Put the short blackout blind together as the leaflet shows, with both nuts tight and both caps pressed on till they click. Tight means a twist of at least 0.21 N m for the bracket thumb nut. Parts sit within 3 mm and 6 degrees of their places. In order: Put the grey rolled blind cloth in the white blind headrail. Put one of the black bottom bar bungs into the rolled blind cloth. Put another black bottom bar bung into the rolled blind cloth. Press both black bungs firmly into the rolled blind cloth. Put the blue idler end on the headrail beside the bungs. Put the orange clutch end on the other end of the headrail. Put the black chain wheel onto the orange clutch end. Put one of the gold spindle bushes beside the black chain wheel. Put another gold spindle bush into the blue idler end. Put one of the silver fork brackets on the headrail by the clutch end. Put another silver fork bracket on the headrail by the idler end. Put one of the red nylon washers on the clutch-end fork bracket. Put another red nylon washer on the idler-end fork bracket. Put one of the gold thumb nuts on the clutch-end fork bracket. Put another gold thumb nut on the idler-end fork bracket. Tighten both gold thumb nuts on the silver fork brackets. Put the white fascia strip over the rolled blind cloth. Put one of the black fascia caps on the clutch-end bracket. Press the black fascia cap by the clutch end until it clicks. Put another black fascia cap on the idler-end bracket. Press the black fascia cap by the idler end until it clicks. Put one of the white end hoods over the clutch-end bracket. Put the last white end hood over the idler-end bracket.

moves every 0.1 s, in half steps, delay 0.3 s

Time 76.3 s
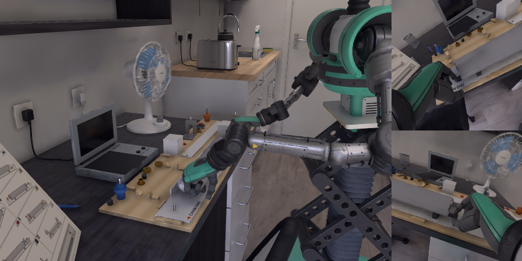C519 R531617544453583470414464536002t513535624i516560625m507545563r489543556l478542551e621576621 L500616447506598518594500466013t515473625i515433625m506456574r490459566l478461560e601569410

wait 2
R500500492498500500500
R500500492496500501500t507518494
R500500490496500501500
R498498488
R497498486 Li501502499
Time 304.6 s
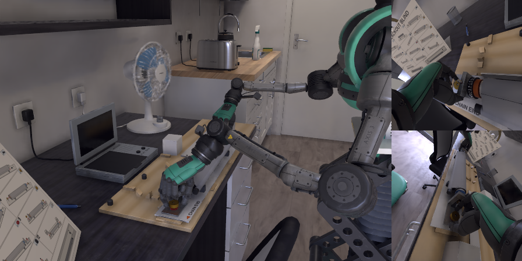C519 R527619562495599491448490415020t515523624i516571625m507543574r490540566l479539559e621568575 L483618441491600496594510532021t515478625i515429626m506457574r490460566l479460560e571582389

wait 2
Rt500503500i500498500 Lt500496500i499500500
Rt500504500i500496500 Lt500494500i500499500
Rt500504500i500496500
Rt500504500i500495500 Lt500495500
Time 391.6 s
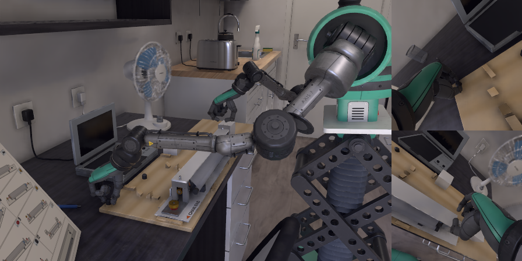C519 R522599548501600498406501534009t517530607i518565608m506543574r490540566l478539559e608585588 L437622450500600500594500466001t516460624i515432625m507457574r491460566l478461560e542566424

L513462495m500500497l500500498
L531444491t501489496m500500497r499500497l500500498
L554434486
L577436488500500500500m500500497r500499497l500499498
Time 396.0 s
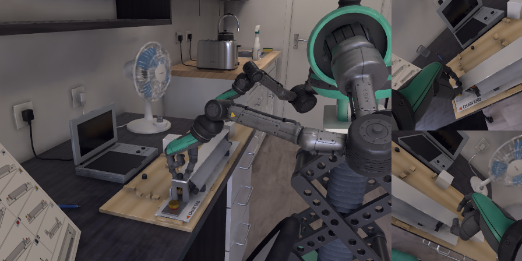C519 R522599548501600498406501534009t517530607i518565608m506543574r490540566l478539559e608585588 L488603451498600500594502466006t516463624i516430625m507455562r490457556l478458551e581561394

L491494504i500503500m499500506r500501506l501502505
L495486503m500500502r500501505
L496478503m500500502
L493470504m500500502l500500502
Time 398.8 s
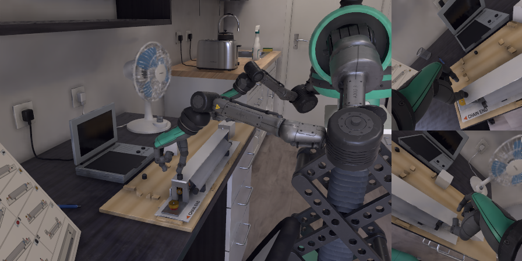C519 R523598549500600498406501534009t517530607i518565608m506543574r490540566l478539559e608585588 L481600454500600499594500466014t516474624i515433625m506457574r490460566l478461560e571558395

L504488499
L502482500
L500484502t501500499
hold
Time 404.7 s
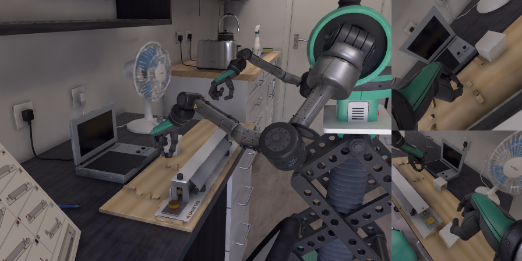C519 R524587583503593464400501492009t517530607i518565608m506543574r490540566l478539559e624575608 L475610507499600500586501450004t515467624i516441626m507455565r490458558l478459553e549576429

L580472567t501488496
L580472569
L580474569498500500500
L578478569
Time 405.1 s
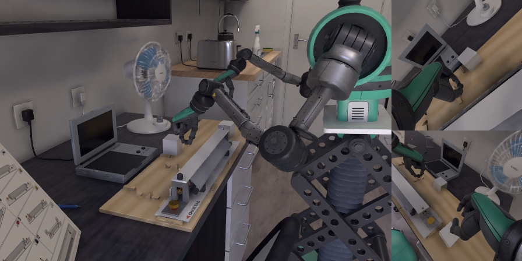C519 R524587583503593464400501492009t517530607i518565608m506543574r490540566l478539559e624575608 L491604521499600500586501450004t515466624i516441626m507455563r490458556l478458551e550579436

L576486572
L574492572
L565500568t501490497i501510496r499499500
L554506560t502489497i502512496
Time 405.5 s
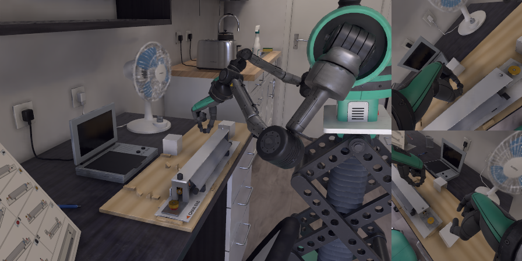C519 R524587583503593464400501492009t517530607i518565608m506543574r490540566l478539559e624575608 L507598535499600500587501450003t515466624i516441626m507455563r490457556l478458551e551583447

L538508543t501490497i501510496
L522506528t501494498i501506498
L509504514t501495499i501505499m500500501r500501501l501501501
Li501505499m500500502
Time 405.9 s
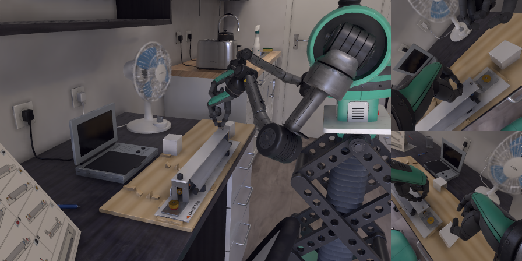C519 R524587583503593464400501492009t517530607i518565608m506543574r490540566l478539559e624575608 L521598549499600500587500450004t515466624i516441625m507455563r490457556l478458551e554585459

L500500500r500501502l501501502
hold
hold
L500502500500500502500
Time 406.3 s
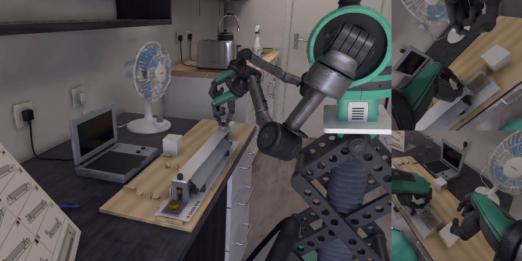C519 R524587583503593464400501492009t517530607i518565608m506543574r490540566l478539559e624575608 L524599553500600500586500450004t515467624i516440626m507455564r490458557l478459552e555585463

L498506500
L498512500502500502500m500501501e496500489
L498514498502500502500e498500488
L500512498
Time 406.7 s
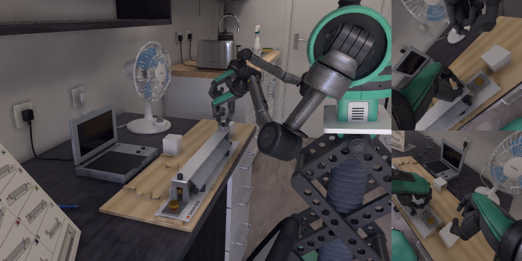C519 R524587583503593464400501492009t517530607i518565608m506543574r490540566l478539559e624575608 L524599553499600500586501450004t516467624i516440626m507455565r490458558l479459553e555585462

L500510500
hold
hold
hold
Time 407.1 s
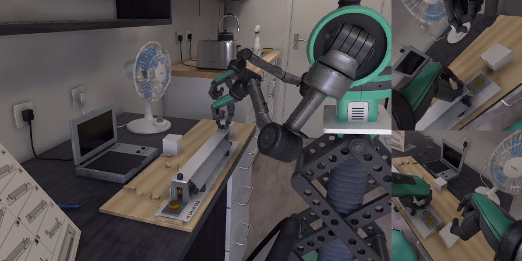C519 R524587583503593464400501492009t517530607i518565608m506543574r490540566l478539559e624575608 L523602553498600501586502450004t516467624i516440626m507456566r490458558l479459553e555585461

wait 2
L500496500
L500490500
L500484500
L500480500
L500482500
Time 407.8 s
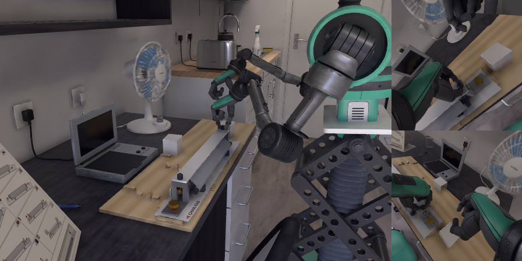C519 R524587583503593464400501492009t517530607i518565608m506543574r490540566l478539559e624575608 L523602553498600501586502450004t515467624i516440626m507456566r490458558l479459553e555585461

L500484500
hold
hold
hold
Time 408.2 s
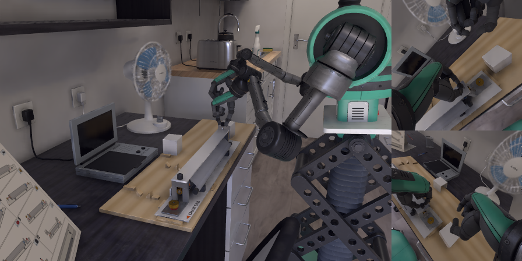C519 R524587583503593464400501492009t517530607i518565608m506543574r490540566l478539559e624575608 L523599553498600501586502450004t516467624i516440626m507456566r490458558l479459553e554585462

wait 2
L502504500500500502500
L502510500
L500516500
L500518498
L500518498
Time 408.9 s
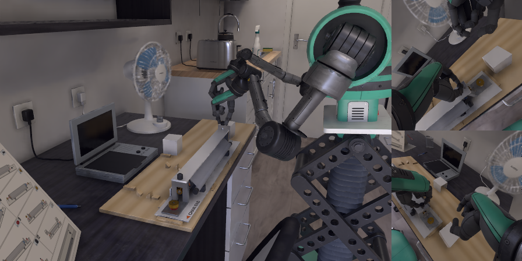C519 R524587583503593464400501492009t517530607i518565608m506543574r490540566l478539559e624575608 L523598553498600501586503450004t516467624i516440626m507456566r490458558l479459553e554584462

L500514498
hold
hold
hold
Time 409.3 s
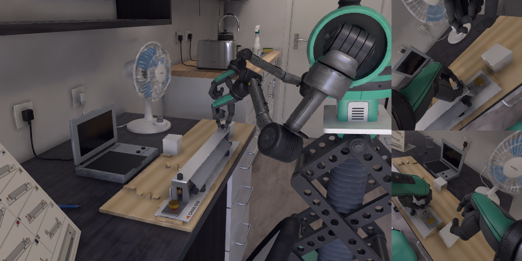C519 R524587583503593464400501492009t517530607i518565608m506543574r490540566l478539559e624575608 L523602553497600501586503450004t516467624i516440626m507456566r490458558l479459553e555585461

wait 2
Lt500497499i500503499
Lt499500500i500501500
Lt500501500i500499500
Lt500502500i500498500
Lt500502500i500498500
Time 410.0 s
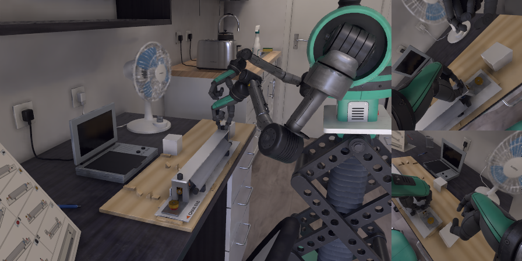C519 R524587583503593464400501492009t517530607i518565608m506543574r490540566l478539559e624575608 L523603553497600501586503450004t516467624i516440626m507456566r490458558l479459553e555585460

Lt500503500i499497500
Lt500504500i499494500m500500502r500500502l500500502
Li499496500m500502504
Lm500502504
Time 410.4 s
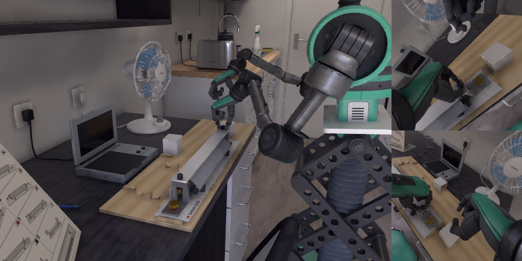C519 R524587583503593464400501492009t517530607i518565608m506543574r490540566l478539559e624575608 L523602553497600501586503450008t515469624i516438626m507456566r490458558l479459553e555585460

Lt500501500m500501504r500500502l500500502
hold
Lm499500502r500500502
L500494500m499500502r500500502l500500502
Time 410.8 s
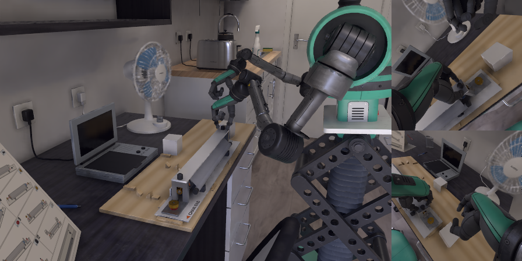C519 R524587583503593464400501492009t517530607i518565608m506543574r490540566l478539559e624575608 L523603553497600501586503450012t515473624i515433626m507458570r490458560l478459555e555585460

L500486500m500499502r500500502
L496478503r500500502
L493472506m500499501l501501501
L486474513500500498500m500499501r500501501
L479484519499500496500r500501501
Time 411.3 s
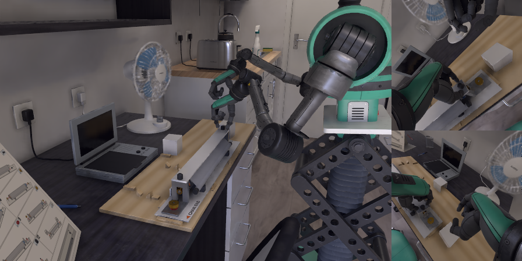C519 R524587583503593464400501492009t517530607i518565608m506543574r490540566l478539559e624575608 L523601553497600501586503450013t515473624i515433626m506458573r490458563l478459558e555585461

L479494517499500494500l500501501
Lr500501501
L496498503500500500500
Ll501500500
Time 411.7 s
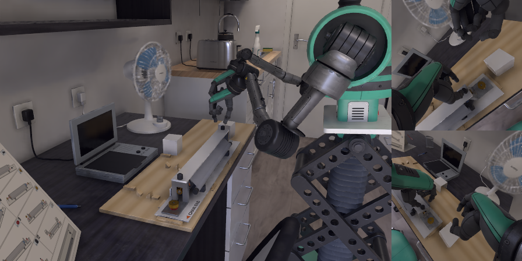C519 R524587583503593464400501492009t517530607i518565608m506543574r490540566l478539559e624575608 L521597555499600501586502450013t515473624i515433626m507457574r490459565l479460559e553583465

hold
hold
hold
hold
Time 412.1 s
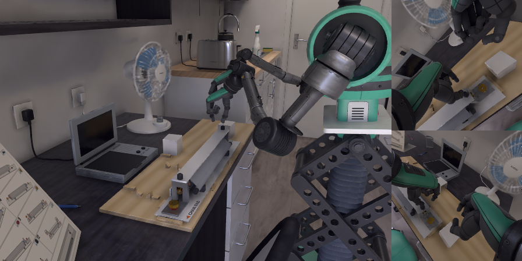C519 R524587583503593464400501492009t517530607i518565608m506543574r490540566l478539559e624575608 L519597556500600500586500450013t515473624i515433626m507457574r490460566l479461559e552583466

hold
L500506498
L499514496498500498500
L499518496
L498516498
L498516500
L498522498
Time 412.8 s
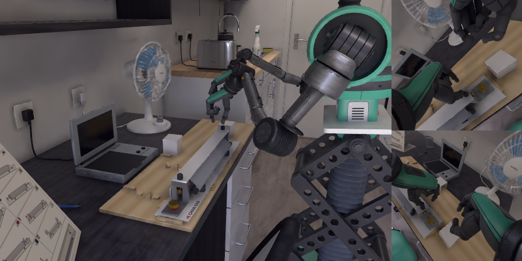C519 R524587583503593464400501492009t517530607i518565608m506543574r490540566l478539559e624575608 L519598556500600500586500450013t515473624i515433626m507457574r490460566l479461559e553583466

L498530498
L495534497
L495540495
L493542495
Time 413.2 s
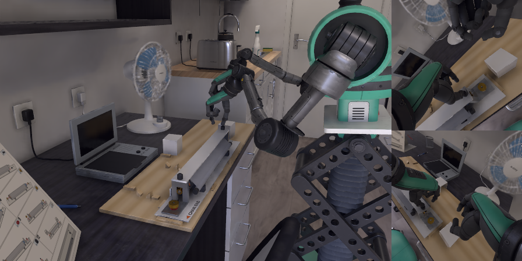C519 R524586583503593464400501492009t517530607i518565608m506543574r490540566l478539559e624575608 L519599556500600500586500449014t515474624i515433626m507457574r490460566l479461559e553583465

L495542495
L495540497t500499501
L497530496
L500516498t500499502
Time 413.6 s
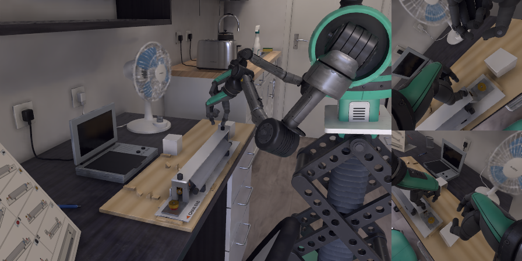C519 R525586583503593464400500492009t517530607i518565608m506543574r490540566l478539559e624575608 L519600556501600501586499449014t515474623i515433626m507457574r490460566l479461559e553583465

L500504500e496500493
L500494500e493496495
L502486500501500504500t501500501e489492496
L502480500e485490497
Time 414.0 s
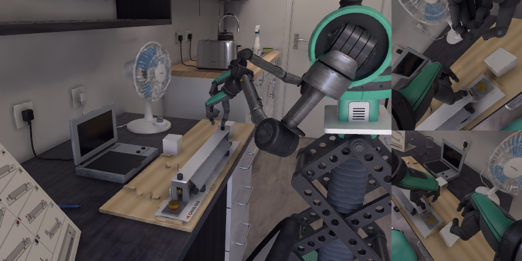C519 R524587583503593464400501492009t517530607i518565608m506543574r490540566l478539559e624575608 L519600556502600500586498449013t515473624i515433626m507457574r490460566l479461559e553583466

L502484500t500500499
hold
hold
hold
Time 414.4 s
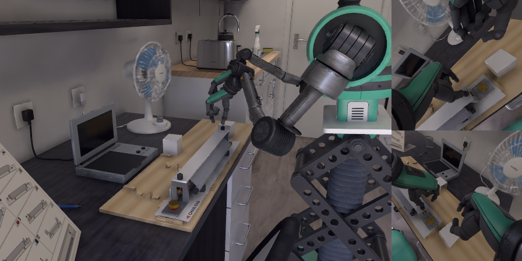C519 R524587583503593464400501492009t517530607i518565608m506543574r490540566l478539559e624575608 L519597556501600500586499450013t515473626i515433626m507457574r490460566l479461559e551582465

hold
L494486499t500504500i500496499e483488497
L483474495t500510500i500490499e462474494
L452472488500496500500t500515500i500485500e445460483
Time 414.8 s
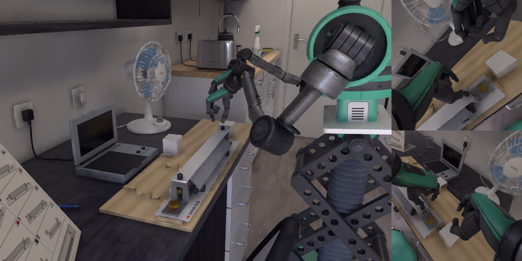C519 R524587583503593464400501492009t517530607i518565608m506543574r490540566l478539559e624575608 L519597556500600500586500450013t515473624i515433626m507457574r490460566l479461559e550582465

L424484479500492500500t500517500i500483500e452464477
L404502469502488500500t500514500i500487500e475482481
L396520465500484500500t500508500i500493500e492496481
L396532465500484500500
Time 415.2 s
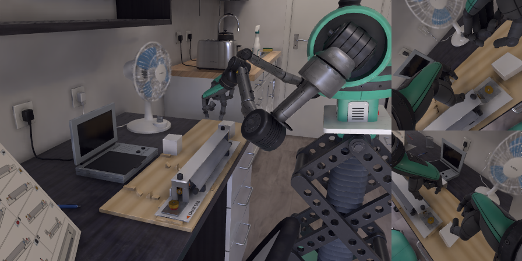C519 R524587583503593464400501492009t517530607i518565608m506543574r490540566l478539559e624575608 L513592554500600499587500451031t515484625i515421626m507457574r490460566l479461559e544577464

L399536466500484502500
L410542472500484502500
L422542480500486502500
L445534489500490502500
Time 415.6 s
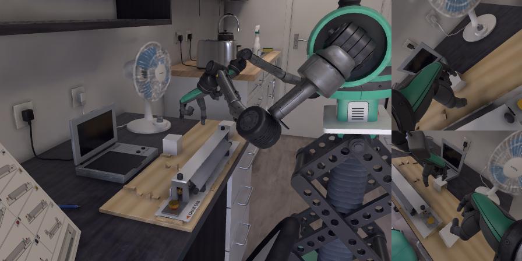C519 R524587583503593464400501492009t517530607i518565608m506543574r490540566l478539559e624575608 L492597548501600500592499460047t515495625i515411626m507457574r490460566l479461559e540574460

L464522493500494502500
L485510497
L496502499
hold
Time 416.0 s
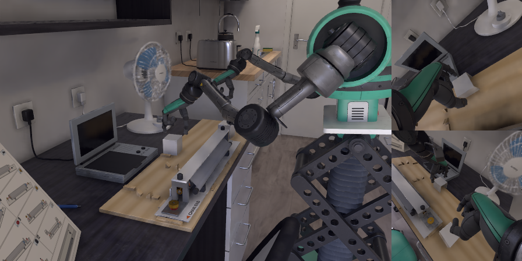C519 R524587583503593464400501492009t517530607i518565608m506543574r490540566l478539559e624575608 L477604544500600500595500468047t515495625i515411626m507457574r490460566l479461559e538573460

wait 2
L500510500502496500500
L498522498
L498532498500496500500
L498536498500496500500
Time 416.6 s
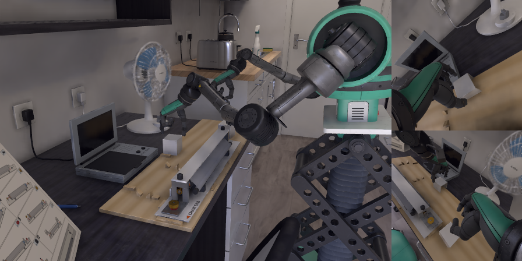C519 R524587583503593464400501492009t517530607i518565608m506543574r490540566l478539559e624575608 L476605543500600500595500469047t515495625i515411626m507457574r490460566l479461559e538572461

L500530498
L500516498500498502500
L500506500
hold
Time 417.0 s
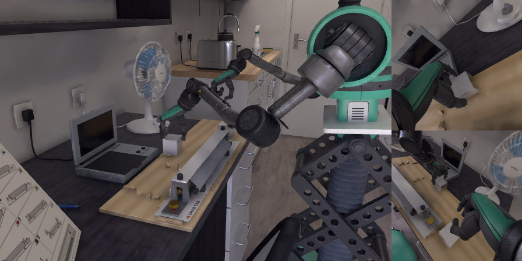C519 R524587583503593464400501492009t517530607i518565608m506543574r490540566l478539559e624575608 L475611543500600500596500472047t515495625i515411626m507457574r490460566l479461559e540574461

hold
hold
Lt500496500i500504500
hold
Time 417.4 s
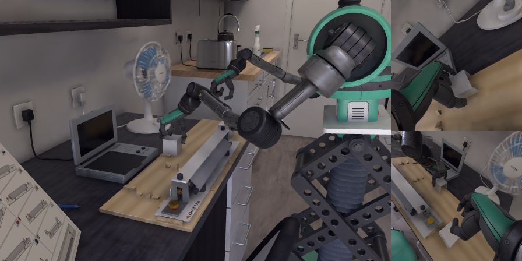C519 R524587583503593464400501492009t517530607i518565608m506543574r490540566l478539559e624575608 L475613543499600501596501473047t515495625i515411626m507457574r490460566l479461559e540574461

Lt500496500i500504500
Lt500497500i500504500
Lt500497500i500504500
Lt500497500i500504500
Lt500497500i500505500
Lt500497500i500505500
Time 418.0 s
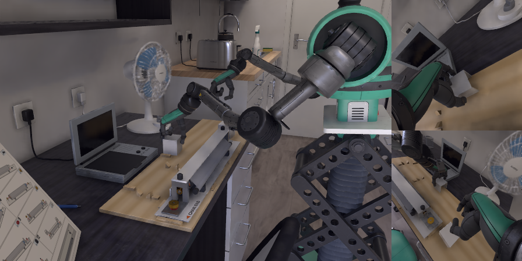C519 R524587583503593464400501492009t517530607i518565608m506543574r490540566l478539559e624575608 L475613543499600501596501473039t515491625i515417626m507457574r490460566l479461559e540574461

Lt500501500i500501500
Lt500496500i500504500
Lt500491499i501508499m500500497r500500497l500500498
Lt501488499i501511499
L500492498m500500497r500500497l501500497
L502478498t501487498i501513498m500500497r500500497
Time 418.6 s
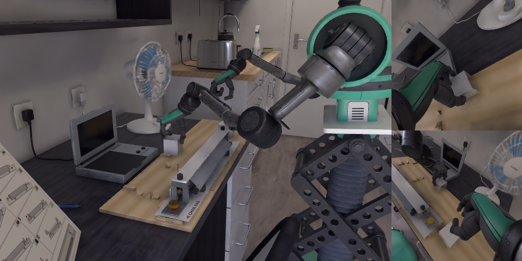C519 R524587583503593464400501492009t517530607i518565608m506543574r490540566l478539559e624575608 L475613543499600501596501473035t515489625i515421626m507457574r490460566l479461559e540574461

L501458484m500500497l501499497
L502442459m500500497r500500497
L500436431m500500497r500500497l500500498e489490439
L497442409500502498500t500487499m500500497l500500498
